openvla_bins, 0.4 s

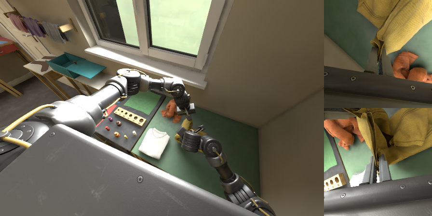R 138 154 675, 6 5 100, 74 67 -7, 7. L 188 64 746, 40 55 74, -92 18 36, 6. Base. Head 22 53. Camera 787, 0 -60 -80

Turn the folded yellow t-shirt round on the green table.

160 145 130 115 127 125 18 158 145 130 125 118 129 16 128 128 128 128 128
